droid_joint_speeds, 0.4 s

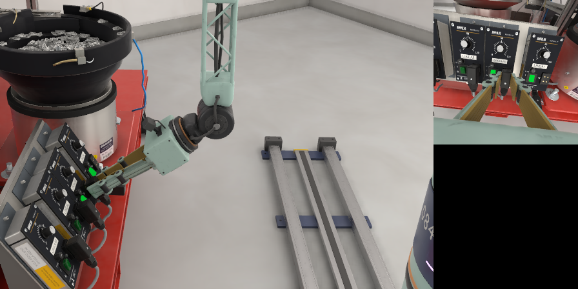R joints 57 85 95 123 56 1, 687 -577 398, 82 1 -57, 0 -100 -1, 25. Torso joints 23. Base. Camera 477 590 1179, -6 -87 -49, -100 4 4

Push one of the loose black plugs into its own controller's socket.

[-0.04, 0.02, -0.05, 0.02, -0.05, 0.03, 1.00, 0.000, 0.000, 0.000, -0.002]
